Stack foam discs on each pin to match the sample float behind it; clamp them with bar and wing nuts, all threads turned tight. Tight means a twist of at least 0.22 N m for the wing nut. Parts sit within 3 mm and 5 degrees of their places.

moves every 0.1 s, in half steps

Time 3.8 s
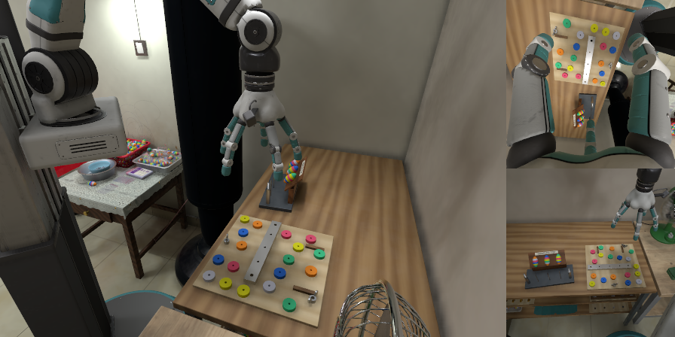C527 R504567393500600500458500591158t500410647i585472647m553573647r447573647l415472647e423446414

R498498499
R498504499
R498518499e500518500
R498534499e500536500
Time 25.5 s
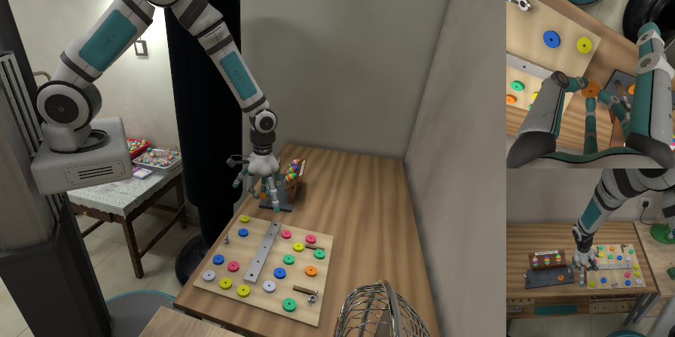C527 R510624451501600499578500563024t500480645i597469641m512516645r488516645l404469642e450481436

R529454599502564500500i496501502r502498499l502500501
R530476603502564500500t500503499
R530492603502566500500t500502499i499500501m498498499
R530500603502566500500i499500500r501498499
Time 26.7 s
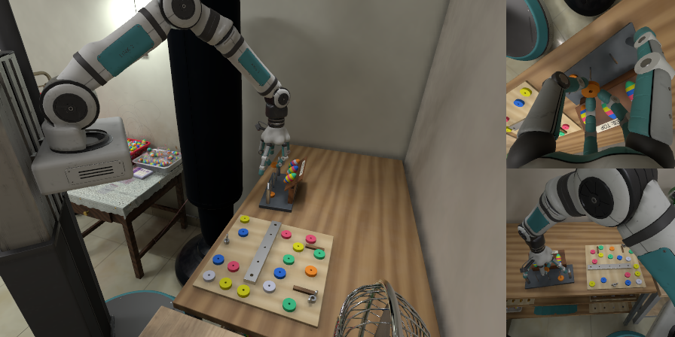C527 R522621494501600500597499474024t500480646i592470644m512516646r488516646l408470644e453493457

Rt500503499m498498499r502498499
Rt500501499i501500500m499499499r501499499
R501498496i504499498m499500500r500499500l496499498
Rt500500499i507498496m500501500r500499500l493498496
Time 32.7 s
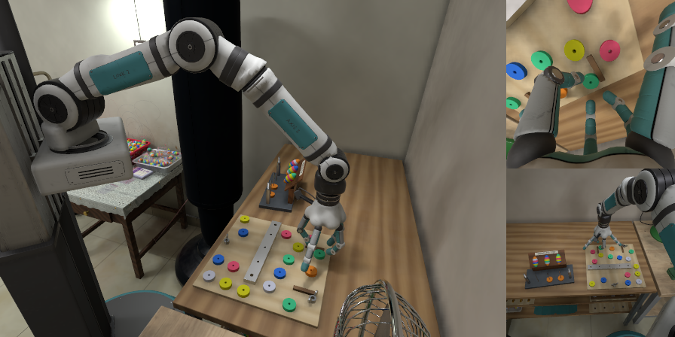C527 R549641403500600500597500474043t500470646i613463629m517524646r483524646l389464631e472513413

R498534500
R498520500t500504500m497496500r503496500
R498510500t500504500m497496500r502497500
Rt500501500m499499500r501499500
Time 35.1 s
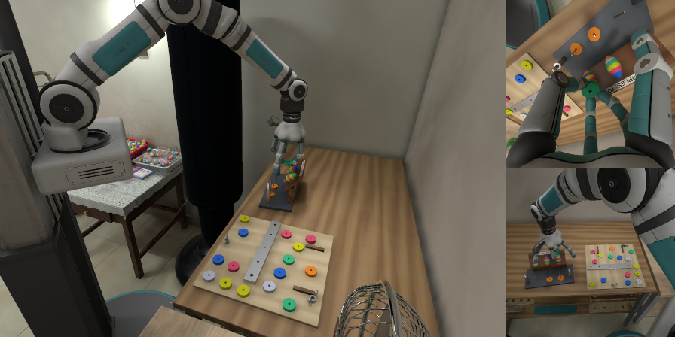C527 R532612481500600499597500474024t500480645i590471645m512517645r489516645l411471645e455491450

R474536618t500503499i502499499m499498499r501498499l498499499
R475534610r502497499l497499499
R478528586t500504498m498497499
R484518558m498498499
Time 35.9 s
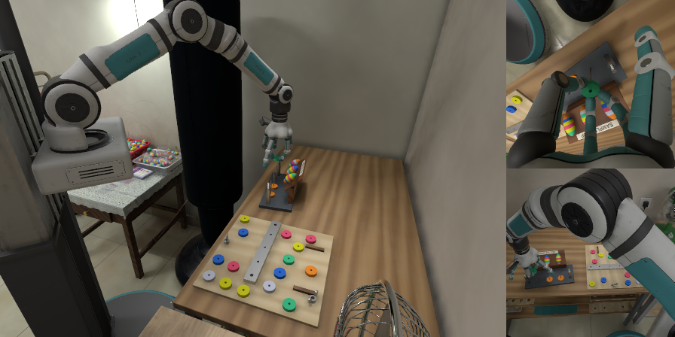C527 R526621509500600500597500474024t500480646i594469643m512517646r489516646l406469643e455501464

R498500498i505498497l494498496
R499516496i506498496m499500500l494498496
R501534496m499499499
R501542496t500502499
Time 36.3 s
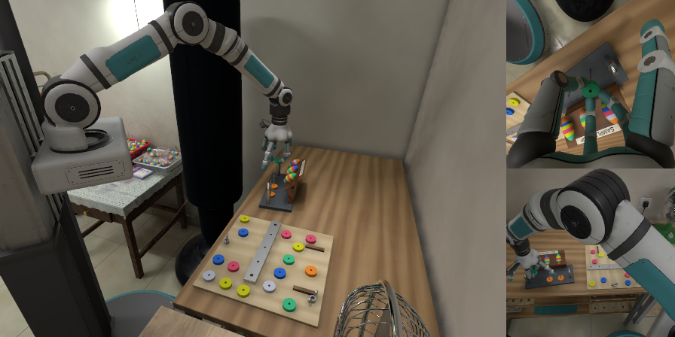C527 R526625509500600500597500474025t500479645i600467639m512517646r488516646l400467639e456503464

R501544496t500503499i500501500m499498499r501498499l500500501
R500552498i498501502r502498499l502501502
R498564498t500504499i496501503m498497499r502497499l504501502
R498564498i495501503l500500499
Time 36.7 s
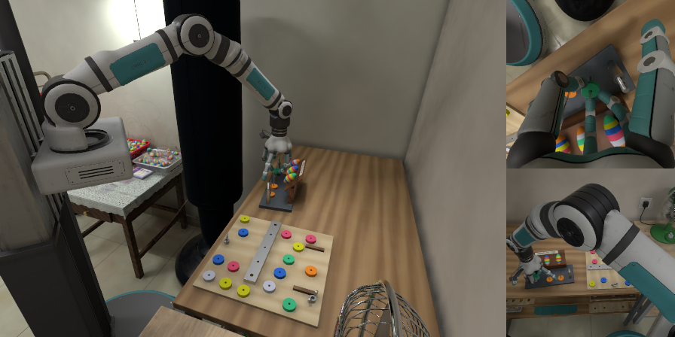C527 R526637508499600500597500474025t500480646i600468640m512517646r488516646l401468640e459510466

R498556498t500502499i498501501m499498499r502498499l499500499
R498534498t500501499i501500499m500499499r501499499
R498512498t500499500i504499498m500501500r500501500l501500501
Rm501501500r499501500l500500501
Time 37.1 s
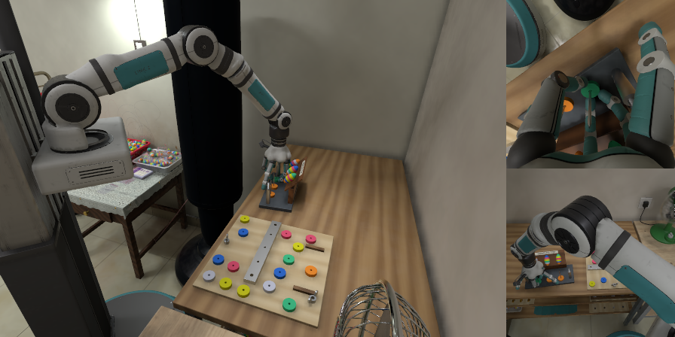C527 R526645508500600500597500474026t500479646i599468640m512517646r488516646l400468639e461516467

Rt500499500r499501500
Rt500498500m501501500r499501500
R500498498t500497500m502502500r498502500
hold
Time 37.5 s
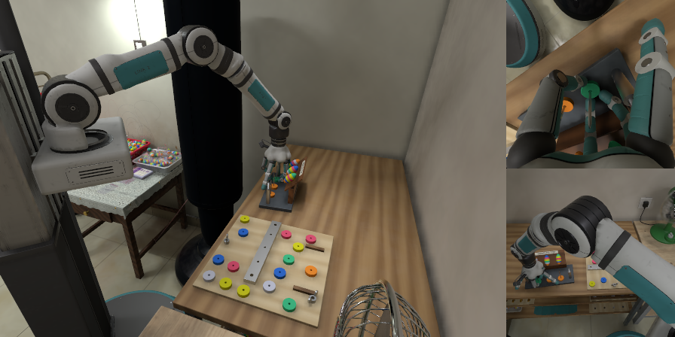C527 R526645508500600500597500474030t500477646i601467639m513519646r486518646l400467640e461516467

R500482498
R500456498m501502500
R498430498i501500499r500501500l498499498
R496410497t500499500i506498495m500501500l496499497
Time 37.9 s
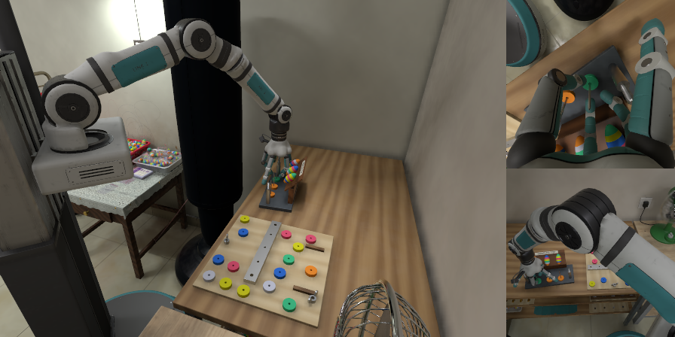C527 R526637508500600500597500474033t500476646i600468639m515520646r485519646l400467640e459510466

R495406489t500495500i509497493m502503500r497504500l495499496
R489416474500500500500t500495501i510497492m503504501r497504501l488496490
R479444445i507498494
R466474412r499502500
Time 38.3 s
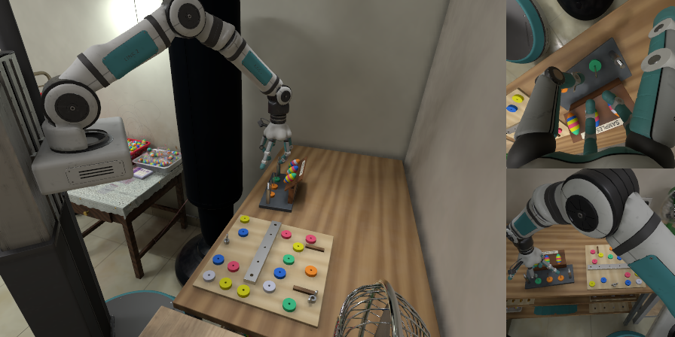C527 R524620503500600500597500475042t500471647i610464631m517524647r483523647l394465635e453496461

R457492389t500499500i502499498l493498494
R454498383l496499496
R452500380l496499496
R450504380
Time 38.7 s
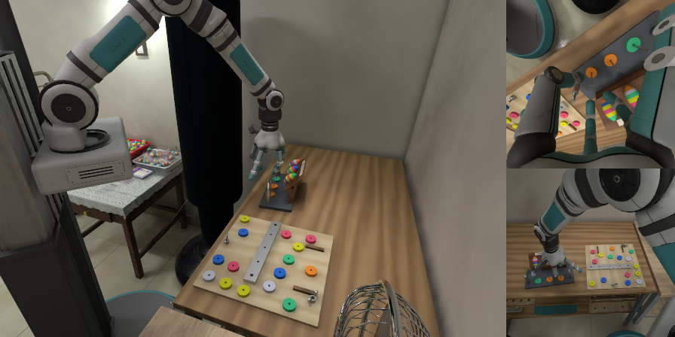C527 R514620478500600500597500475043t500470647i612464630m518524647r483524646l390464632e449484449

R452510380
R454518381
R454528383
R453536385
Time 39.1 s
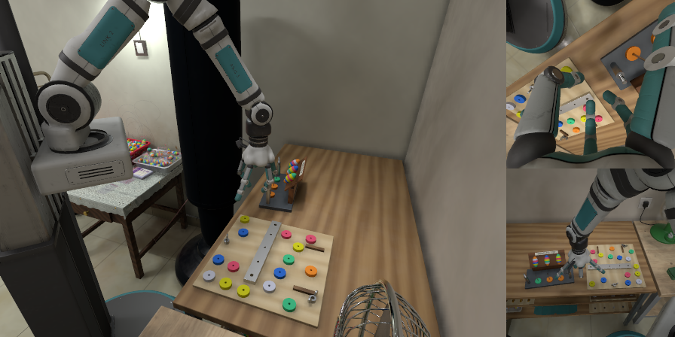C527 R504624453500600501597500474044t500470647i612464629m518524647r483524646l390464632e446478437

R455544391
R458550397
R465546414
R474536438
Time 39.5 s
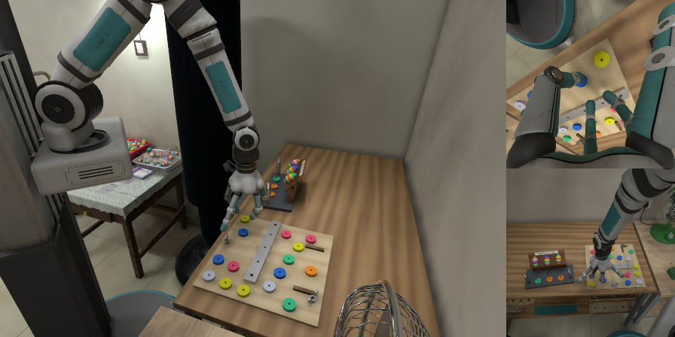C527 R496634431500600501597500474044t500470647i612464629m518524647r483524646l390464632e450480427

R485520466
R492508487
hold
hold
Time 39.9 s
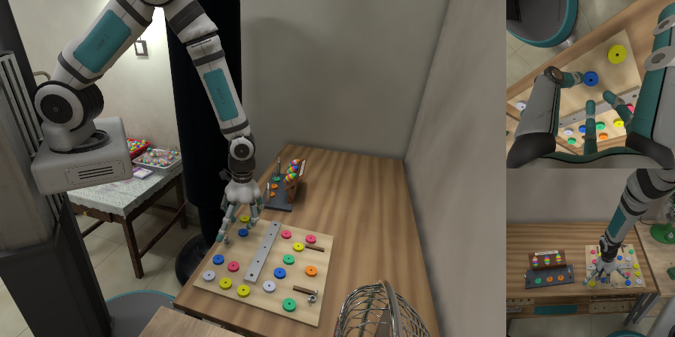C527 R494637427500600500597500475044t500470647i612464629m518524647r483524646l390464632e452482425

hold
hold
hold
R500498498
hold
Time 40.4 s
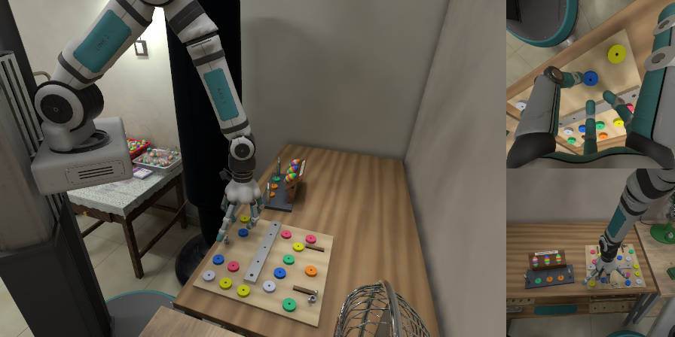C527 R494637426500600500597500474044t500470647i612464629m518524647r483524646l390464632e452482425

hold
R498502498
R500520500
R500536500t500502500m499498500r501499500l497499497
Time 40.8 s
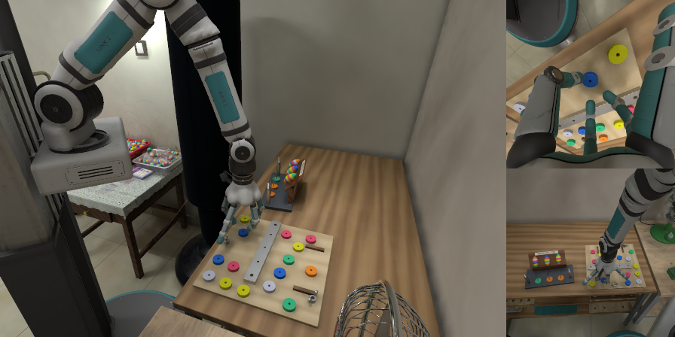C527 R494640427500600500597500474044t500470647i612464629m518524647r483524646l390464632e453483425

R498542500t500505500m497495500r503497500
R498536500
R498522500t500505500m496495500r503496500
R498510500t500504500r502496500
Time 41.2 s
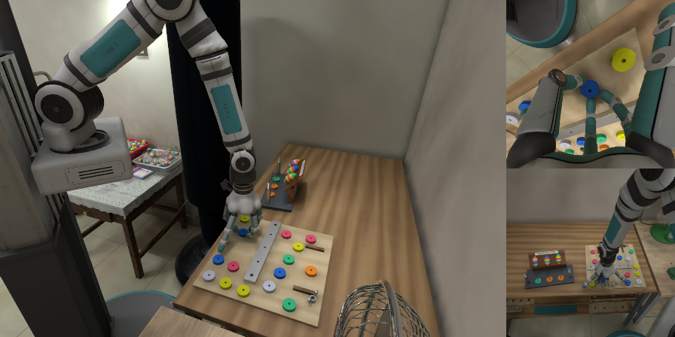C527 R494647427500600500597500474033t500476647i612464629m514519647r486520646l390464632e458489425

Rt500502499m498498499r501498499
Rt500506497i497501503m496495497r503496498l499500499
Rt500509496i494502505m495493496r505494497l503501502
Rt500509496i494502505r505493497l506502505
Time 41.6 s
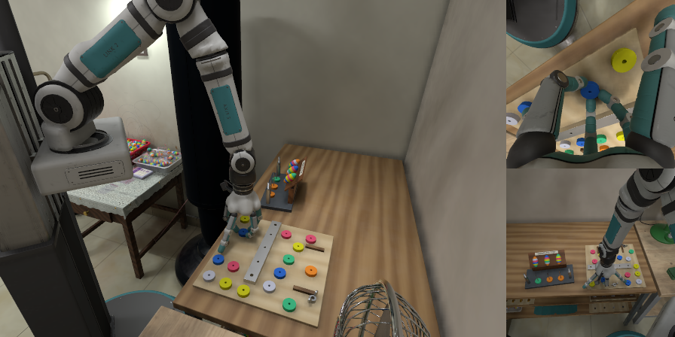C527 R494647427500600500597500474027t500479645i610464632m512517646r487518646l392465633e458489425

R498494498t500505498i494502505m497496498r502496498l506502505
R498478500i494502505l504501503
R501456504i494502505
R511440526i494502504l502500501
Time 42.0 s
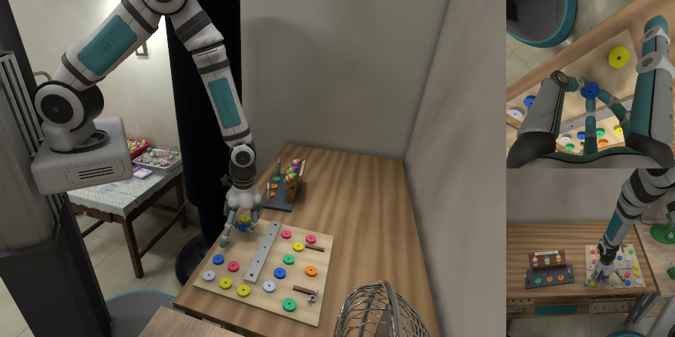C527 R495641428500600500597500474025t500479645i602467638m511516645r487517645l399467639e455485425

R523434552i495502503r502497499
R534438575l502501501
R540446588t500505498i495502503m498496498l503501502
R544450593t500506498i494502503m497495498r503496498l504502502
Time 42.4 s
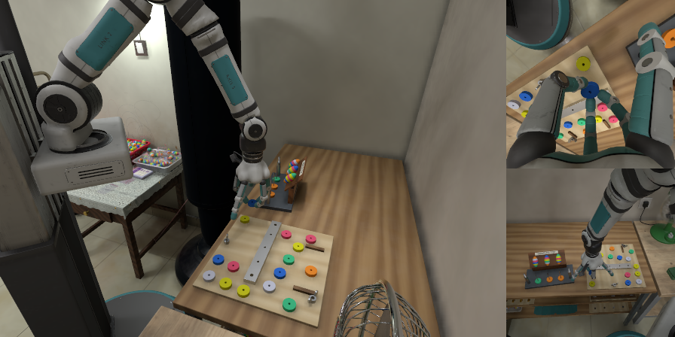C527 R502628445500600499597500474025t500480645i596469642m511516645r488517646l402468641e449480433

R544452593t500506497r503495497l504501502
R543456595t500504498i496501502m498496498r502496498l503501502
R543464595t500503499i497501501m499497499r501498499l504501502
R545480595t500502499i500499500m499498499r500499500l502501501
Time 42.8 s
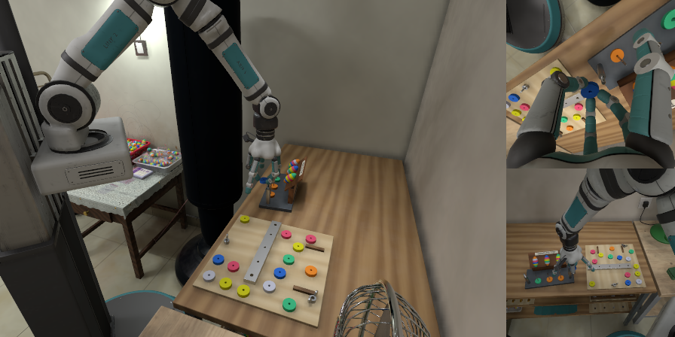C527 R512620465500600499597500474024t500480646i591471644m511515646r488517645l407470644e448481442

R542494589i503499499l499500499
R531504567t500502499i505498498
R520506545i504499498l497499498
R509502521l498499498
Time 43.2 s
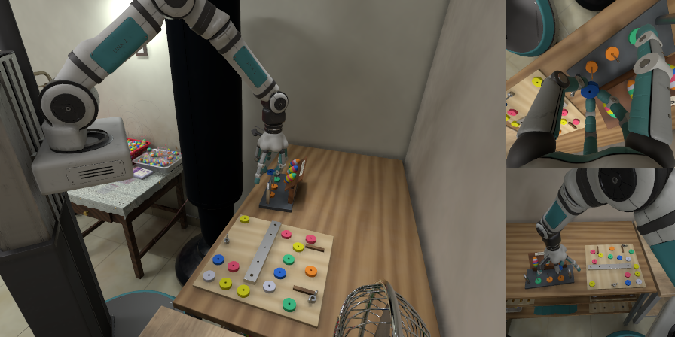C527 R519621479500600499597500474025t500479646i596469642m511516646r487517646l405469642e451487449

R501500504i503499498m500499500r500499500l497499498
R501498496502500498500t500502500i504499497l496499498
Rl496499498
Ri503499498m499498499l497499498
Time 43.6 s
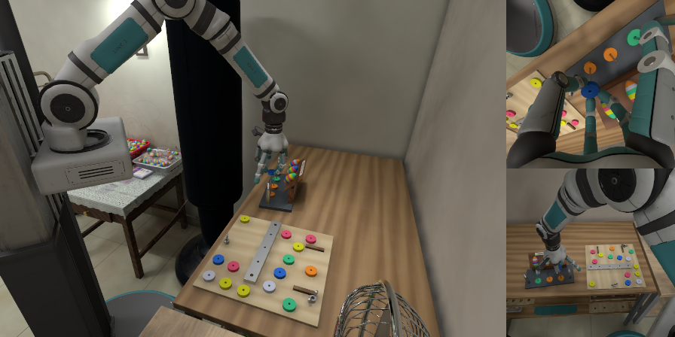C527 R519621479500600500597500474026t500479646i599468640m512516646r487518646l401468640e451487450

R498502498
R498516498i503499498l497499498
R500532500t500501499i503499498m500499500r500499500l496499497
R500538500i504498497l495498497
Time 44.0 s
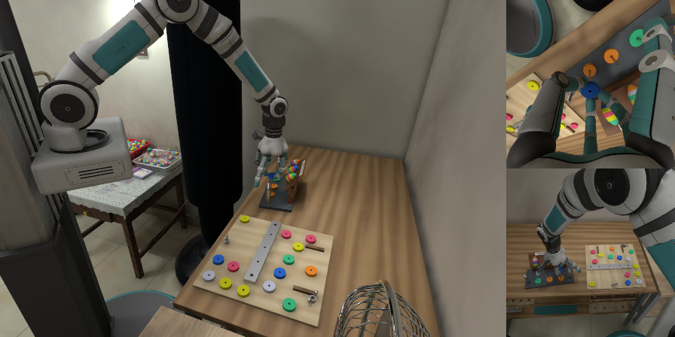C527 R519626479500600500597500474026t500479646i602467638m512516646r487518646l397467637e453489450

R498540498i505498497l495498497
R498548498t500501500i505499496l496499497
R498556498i504499497r500499500l497499497
R500558498t500501500r501500500l497499497
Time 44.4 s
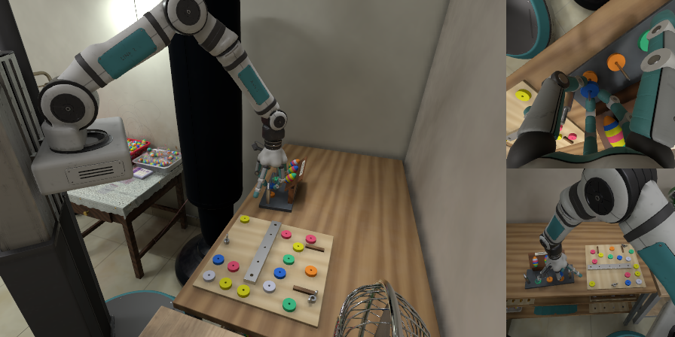C527 R519637479500600500597500474027t500478647i608465634m512516646r487518647l394466636e457496452

R500550498m500499500r500500499l496499497
R498532498t500501500i499500501m500499500r500500499l498499498
R498512498t500500499i498501502m500501500r499500500l499500500
Rt500499500
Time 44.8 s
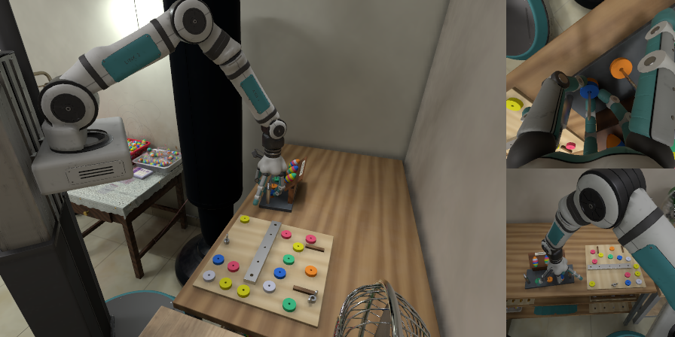C527 R519643479500600500597500474027t500478647i608465634m512516647r487518646l392465634e460501454

Rt500498500i499500500m501502500r499501501l501500501
Rr499501500
Rt500497500i502499498m502503500r498503500
Rt500497500m503504500l498499498
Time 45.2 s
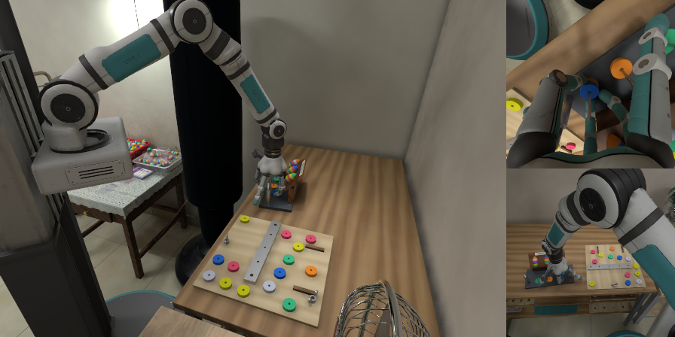C527 R519643479500600500597500474031t500476647i604466637m513518647r486519646l394465635e460501454

R498488498l496499496
R498464498l495499496
R498438498i504499497l496499497
R498416498
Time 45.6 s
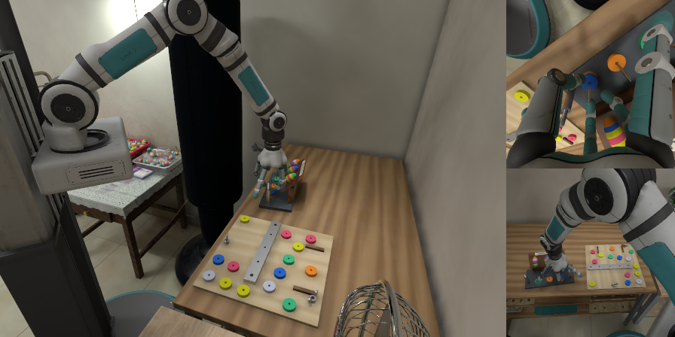C527 R519634479501600500597499474037t500474647i607465634m515521647r484521647l391465633e457496452

R495410489t500498500i504499497m502502500r499502500l496498496
R486422472500502502500t500496500i504498496m502503500r498503500
R473448446t500497500i504499496
R459476414500502500500
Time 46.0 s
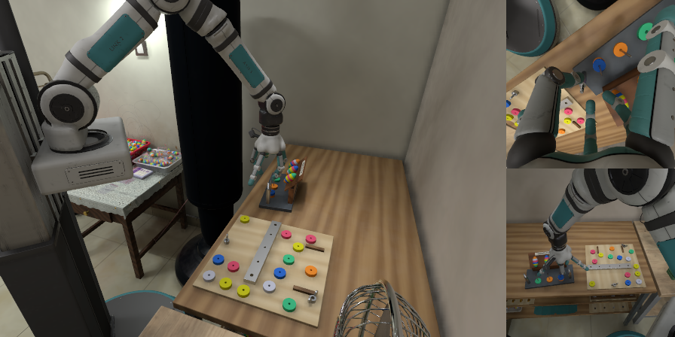C527 R515620471500600501596500474043t500470647i610464632m517524647r483524647l388463630e450484447

R450496392500504500500i504499496
R445506383
R443514383500504500500
R443520385498504500500
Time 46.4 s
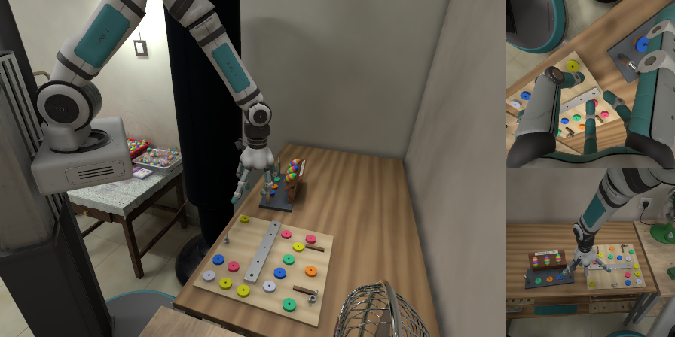C527 R503622446501600501596500471044t500470647i611464631m517524647r482524647l388463629e445477435

R445524385498504502500
R445526385
R445526385500504500500
R443526387498504500500
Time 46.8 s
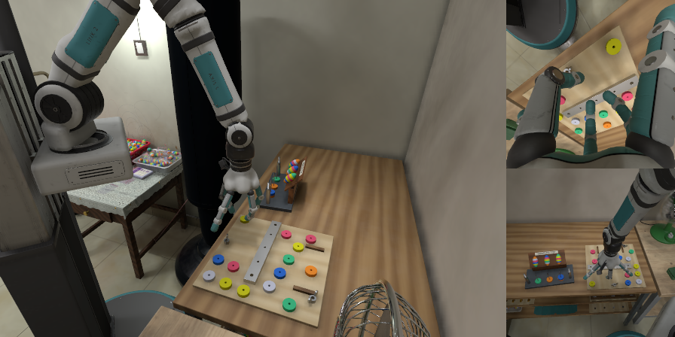C527 R491628422500600501595500468044t500470647i611464631m517524647r482524647l388463629e444475423

R443526387498504500500
R445526387498504500500
R445526387
R447526390498504502500
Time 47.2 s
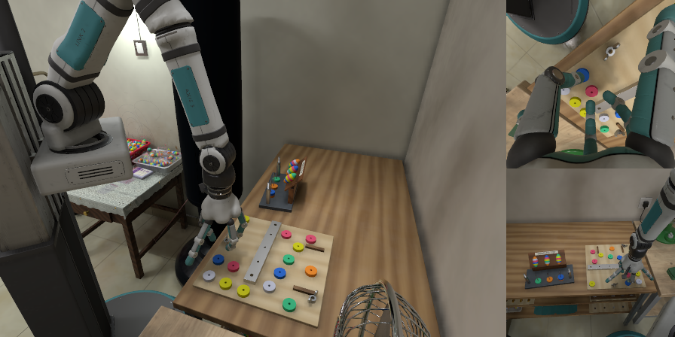C527 R480634397501600501594500466044t500470647i611464631m517524647r482524647l388463629e444476409

R453522403
R462516426
R476510452498502500500
R489504478
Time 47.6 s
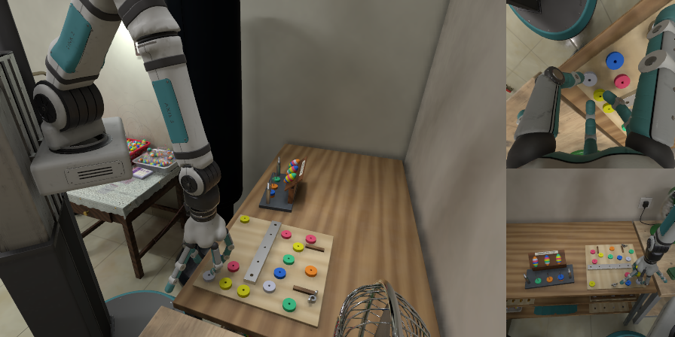C527 R473637383500600501593500464044t500470647i611464631m517524647r482524647l388463629e442478398

hold
hold
R500500502500500500500
hold
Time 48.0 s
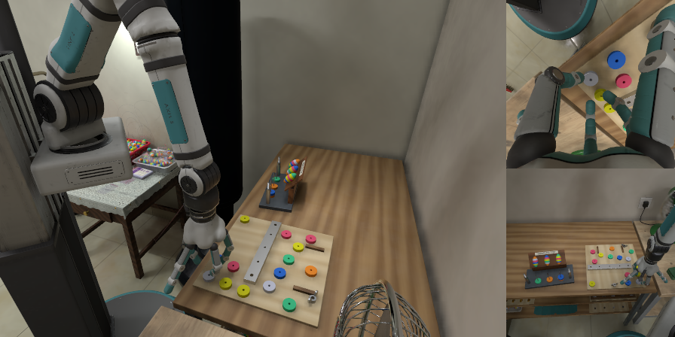C527 R473637383500600500593500464044t500470647i611464631m517524647r482524647l388463629e442478397

R500506500
R500524500
R500540500t500504500i502499498m498498500r502498500
R500540500t500506500m497496500r503496500
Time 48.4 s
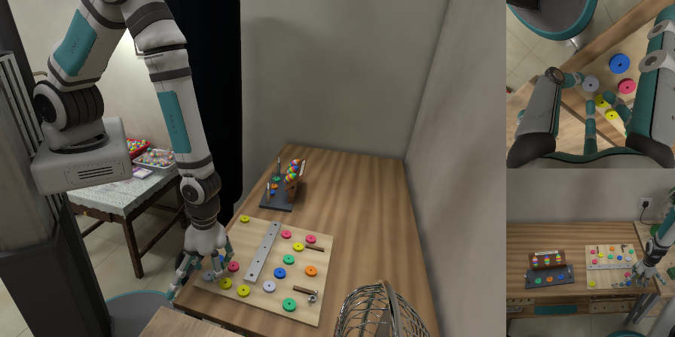C527 R473643383500600500593500464041t500472647i611464631m517524647r483523647l388463629e446482396

R500532500t500506500m497496500
R498518500t500505500m497496500r503496500
R498508500t500502499m499499499r501499499
Rt500505497i500500499m498496498r503496498l502501502
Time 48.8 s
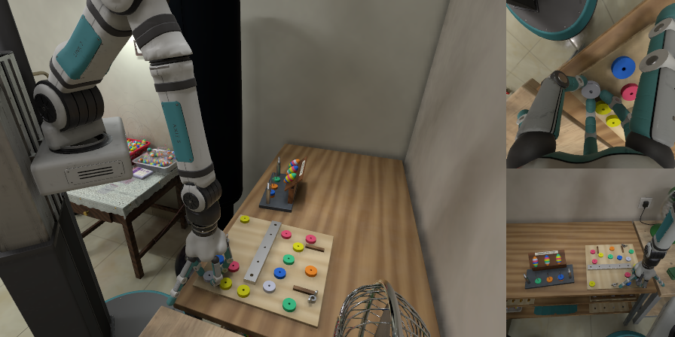C527 R473647383500600500593500464031t500478646i611464630m514520646r486520646l388463629e449486394

Rt500508496i497501503m496494497r504494497l505502504
Rt500509496i494502505m495493497r505493497l506502505
Ri494502505l506502505
Ri494502505l506502505
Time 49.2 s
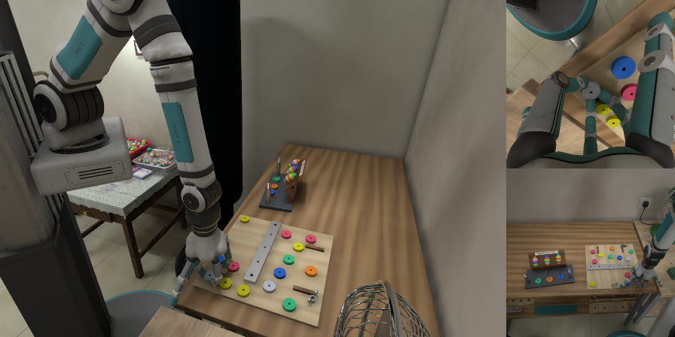C527 R473647383500600500593500464025t500481645i605466636m513517645r487517645l394465635e449486394

Ri494502505l506502505
R498498502l506502504
Rl506502504
Rl506502504
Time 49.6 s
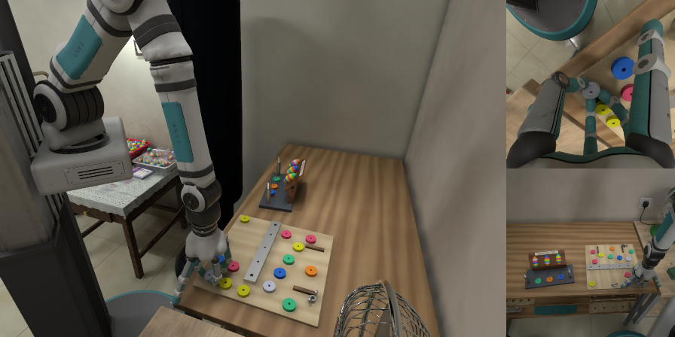C527 R473647383500600500593500464024t500482645i600468640m512517645r488517645l401468640e449486394

Rr503496498l507502504
hold
R498496500t500505498m497496498
R498480502t500504498l503501502
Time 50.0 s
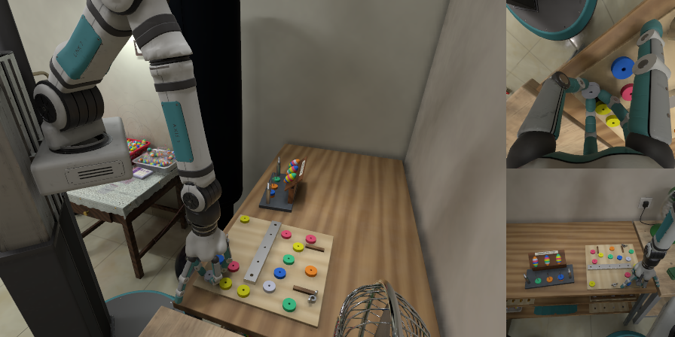C527 R473647383500600500593500464024t500482645i600468640m512517645r488517645l407470643e449486394

R499458506m497497498l503501501
R512444530t500504498r502497498
R524444560500498500500m498497499r502498499
R539454586t500503499l501501500
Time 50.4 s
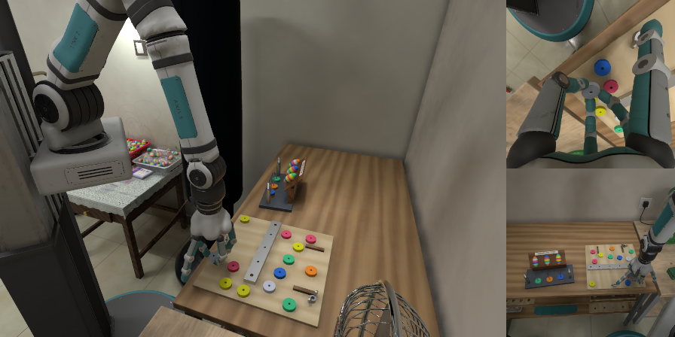C527 R477635392501600500594499465024t500482645i600468640m512517645r488517645l410471645e444478402

R544464603500496500500
R547468610
R549470610502498500500
R549470610502496500500t500503499m498498499l499499500
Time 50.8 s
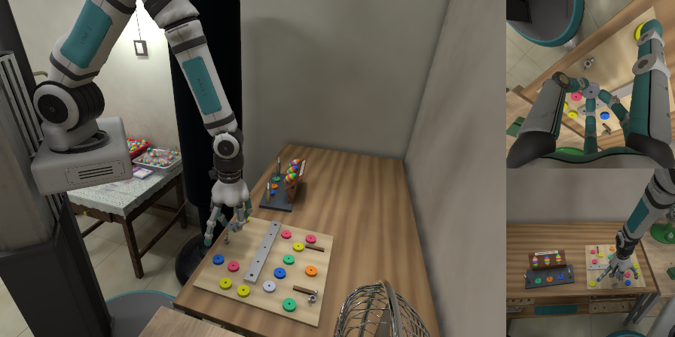C527 R487629416500600499594500467024t500481645i600468640m512517646r488517645l411471645e443474417

R549470610t500502499i501500499m498499499r501498499l497499499
R549472610502498500500i502499498l496498498
R549474612502496500500t500501500r501499500l495498498
R551478612i500500499m499499500l494498497
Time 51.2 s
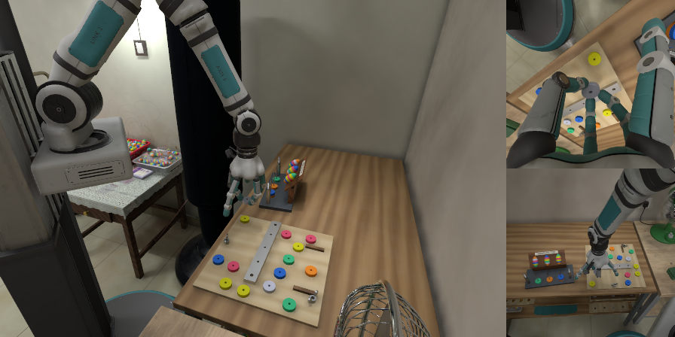C527 R498623440500600499595500470025t500481646i601467639m512517646r487517646l406469643e443475430

R549482612502498498500i499501501r501500500l495499497
R549486610502496498500m500499500l496499497
R551488610t500501500i501500499l495498497
R551494612502496500500t500500499i503499498m500500499r501500500l494498496
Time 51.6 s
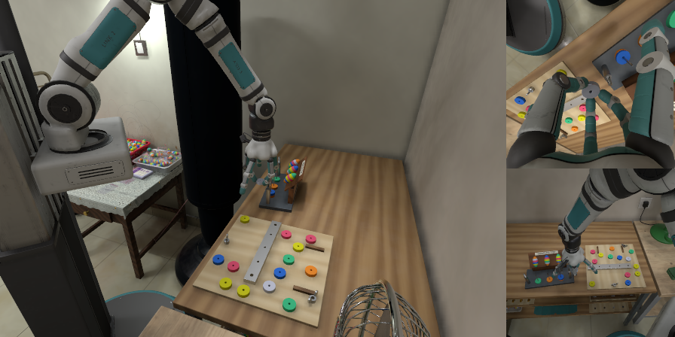C527 R509620465500600499596500471026t500480646i600468639m513517646r487518646l400467639e446479441

R549498612t500499500i505498496r500501500l494498496
R548500608502498500500i505498496l495498496
R547500601502498498500t500501500i504498497r500499500l496499497
R537500582502498498500t500504499i501500499m498498500r501497499l499500499
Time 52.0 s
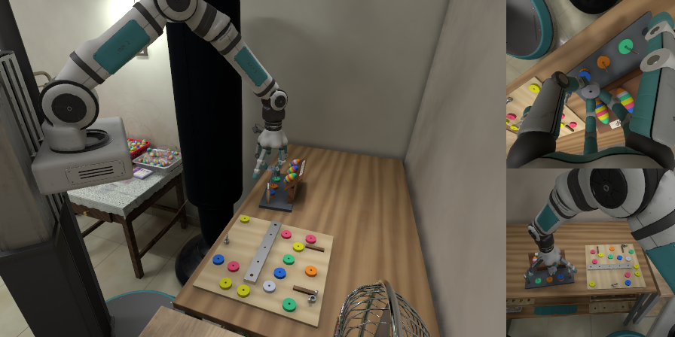C527 R520621488500600500596500473027t500480646i606465635m513518646r487518646l394466635e451489453

R524498558t500504498i496501503m498497499l504501503
R512498530502498500500l506502504
Rt500502499i495502503m499498499r502498499
R500498498t500501500i498501501r502499500l502501501
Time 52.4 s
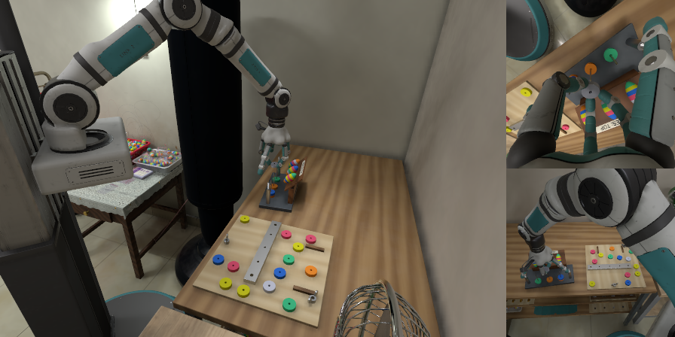C527 R522621494500600500597500474026t500480646i601467639m512517646r487518646l400467639e453493457

Ri501500499m499499500l498500499
Ri503499498r501499500l496499498
Rt500501500i504498497m499500500l496498497
R499498496i504498497r500500499l496499497
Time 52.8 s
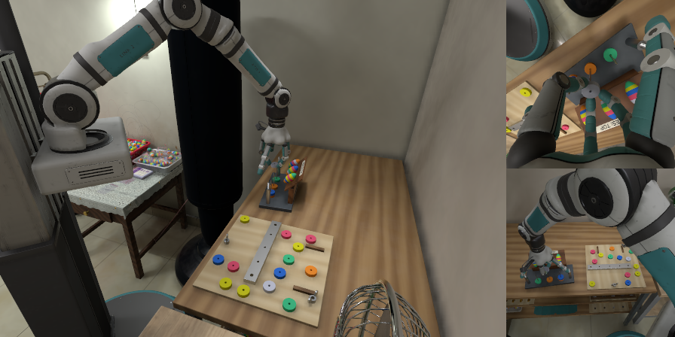C527 R522621494500600500597500474027t500480647i604466636m513518646r487518647l396466636e453493457

R501498494i504499497l497499497
Ri504499497m500499500l496499497
hold
Rt500500499i503499498l497499498
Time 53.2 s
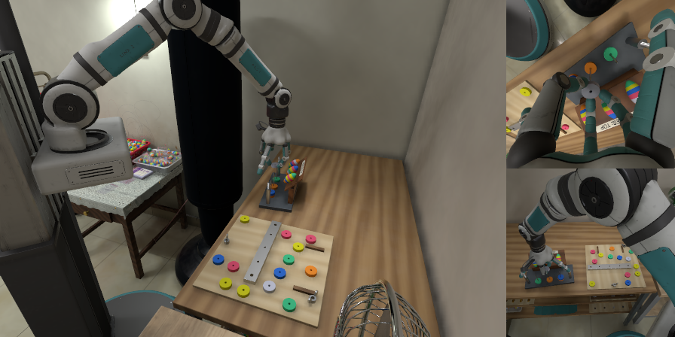C527 R523621494500600500597500474027t500480647i608465633m513518647r487519646l392465633e453493456

Rm500500499
R498506498
R496522497t500501500i501500499m499499499
R496534497t500503499i499500500m498498499r502498499
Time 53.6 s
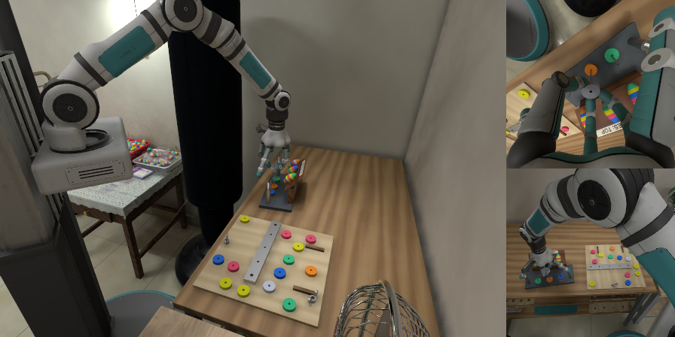C527 R522624494500600500597500474028t500479646i610464632m513518646r487518646l390464632e454494457

R498536498t500505498i497501503m497496498r503497499l502501502
R500540498i494502505l504501504
R498550498t500503499i494502505m498497499r502498499
R498558498t500502499i498501502m498499499r501499499
